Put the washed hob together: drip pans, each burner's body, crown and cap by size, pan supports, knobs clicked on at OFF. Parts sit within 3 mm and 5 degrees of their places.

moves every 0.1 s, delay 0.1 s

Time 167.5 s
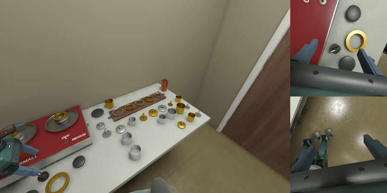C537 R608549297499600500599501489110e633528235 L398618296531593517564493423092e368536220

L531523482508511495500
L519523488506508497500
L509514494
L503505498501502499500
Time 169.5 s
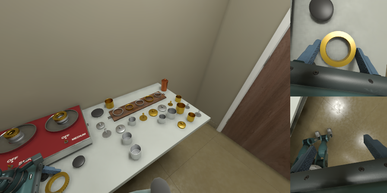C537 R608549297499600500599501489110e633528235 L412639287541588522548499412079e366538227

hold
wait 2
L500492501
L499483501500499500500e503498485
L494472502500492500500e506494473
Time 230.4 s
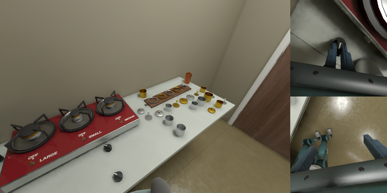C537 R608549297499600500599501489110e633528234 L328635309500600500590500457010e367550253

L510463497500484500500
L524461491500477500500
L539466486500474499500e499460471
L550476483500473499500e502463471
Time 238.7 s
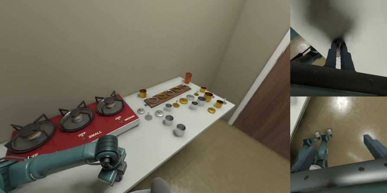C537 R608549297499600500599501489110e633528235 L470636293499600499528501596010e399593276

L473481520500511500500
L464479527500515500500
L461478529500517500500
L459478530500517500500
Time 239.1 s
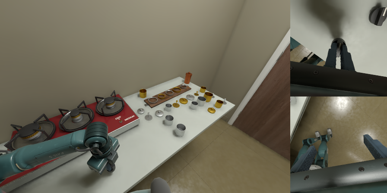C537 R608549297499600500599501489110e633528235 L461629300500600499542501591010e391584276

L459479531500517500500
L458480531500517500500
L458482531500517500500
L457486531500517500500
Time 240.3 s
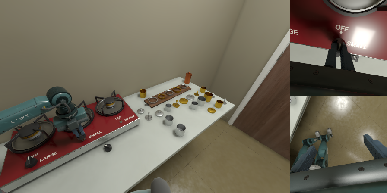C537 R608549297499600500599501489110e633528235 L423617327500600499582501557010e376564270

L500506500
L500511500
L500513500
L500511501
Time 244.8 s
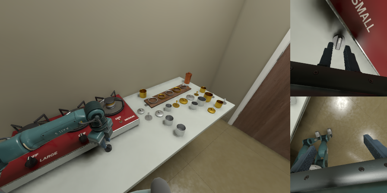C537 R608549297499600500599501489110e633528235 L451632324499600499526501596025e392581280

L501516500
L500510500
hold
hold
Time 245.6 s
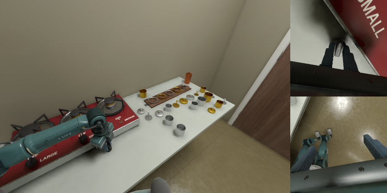C537 R608549297499600500599501489110e633528235 L452638324500600500526500596012e392583279

hold
hold
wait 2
L500493499
L501484500500501500500
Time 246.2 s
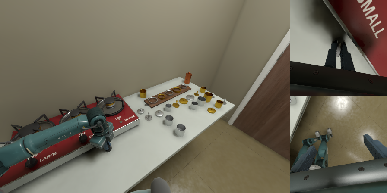C537 R608549297499600500599501489110e633528234 L451638324500600499527501596010e392583279

L505474504500507500500
L512467508500514500500
L523465515500519500500
L531467523500522500500
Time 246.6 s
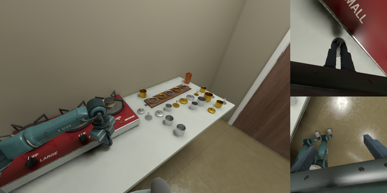C537 R608549297499600500599501489110e633528235 L455627326500600500540500592010e393581283

L530473533500523500500
L523480540500522500500
L509489545500521500500
L498496546501521499500
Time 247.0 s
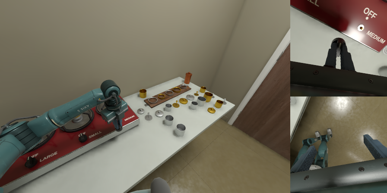C537 R608549297499600500599501489110e633528235 L466616341500600499567501574010e406577296

L494502537501516499500
L495505525501511500500
L497505513501506500500
hold
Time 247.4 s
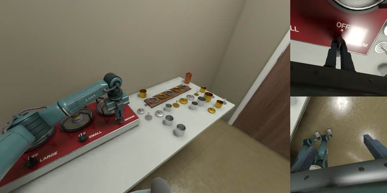C537 R608549297499600500599501489110e633528234 L464617355501600499582500558010e412572302

hold
hold
L500506500
L500511500
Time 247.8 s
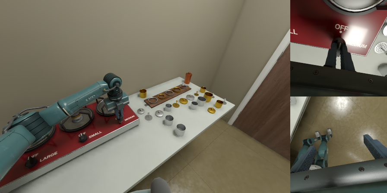C537 R608549297499600500599501489110e633528235 L464617355501600500582499557010e413572302

L500513500
L500510500
L500506500
hold
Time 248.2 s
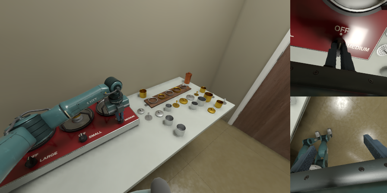C537 R608549297499600500599501489110e633528235 L464622355501600499582499557010e413574301

hold
hold
L500507500
L500513500
L499516500
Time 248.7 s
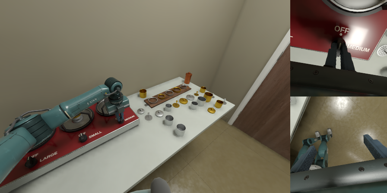C537 R608549297499600500599501489110e633528235 L464623355501600500582499557010e413574301

L499519500
L499520500
L499518500
L499511500
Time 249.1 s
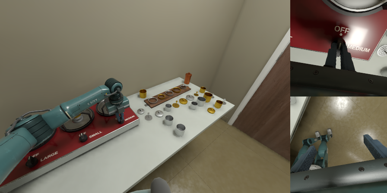C537 R608549297499600501599501489110e632528235 L464623356501600500582499557010e413575302

L499503500
L499500500
L500498500
L500497500
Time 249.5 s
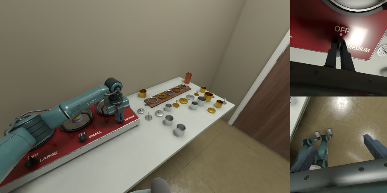C537 R608549297499600500599501489110e633528234 L464623355501600500582499557010e413574301

hold
hold
L500498500500500500510
L500499500500500500507
hold
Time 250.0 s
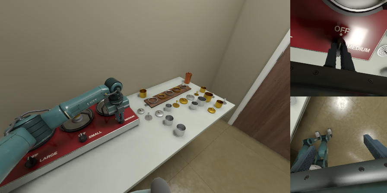C537 R608549297499600500599501489110e633528235 L464622355501600500582499557018e413574301

hold
hold
hold
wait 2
L500491500
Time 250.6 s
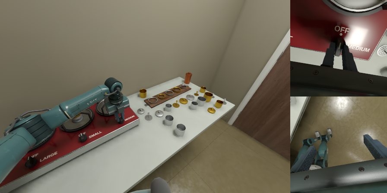C537 R608549297499600500599501489110e633528235 L464623355501600500582499557017e413574301

L499480499500500500540
L499467497500500500540
L498460491500500500540
L496459480500500500540e483477501
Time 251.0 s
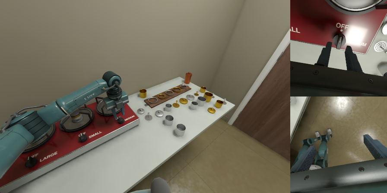C537 R608549297499600500599501489110e633528234 L464610353501600500582499557041e411570302

L494463469500500501540e474470497
L492469460499500500540e470469492
L492475457499500500540e471472489
L493482463499500500540e477479489
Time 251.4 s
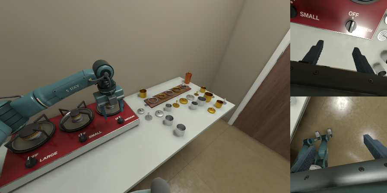C537 R608549297499600500599501489110e633528235 L461596338501600500582499557077e399557299

L495488473499500500533e486488492
L497494486e494495496
L499498495e498498499
hold
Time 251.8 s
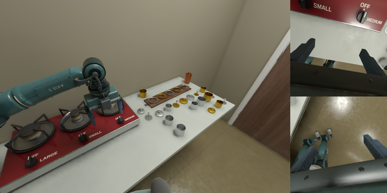C537 R608549297499600500599501489110e633528235 L460592331501600500582500557110e395554297

hold
hold
hold
hold
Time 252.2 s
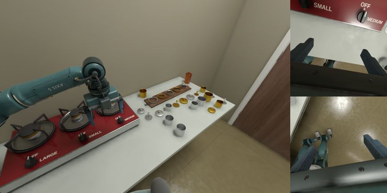C537 R608549297499600500599501489110e633528235 L460592331501600499582500557110e395554297

hold
hold
hold
hold
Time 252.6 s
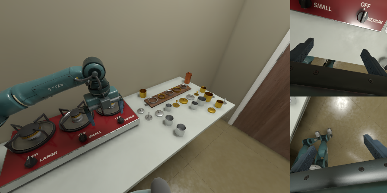C537 R608549297499600500599501489110e633528235 L460592331501600499582500557110e395554297

done
